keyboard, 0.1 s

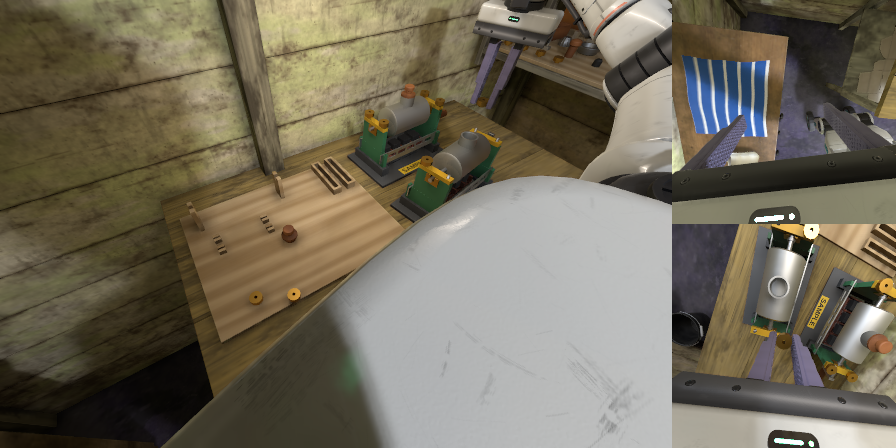R 328 295 607, -1 100 -1, -75 0 66, 25. L -561 232 -88, 0 100 0, 69 0 72, 128. Base. Head -46 50. Camera 527, 0 77 64, 100 0 0

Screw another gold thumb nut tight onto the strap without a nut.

R> d5 f9 w4 q2 x6
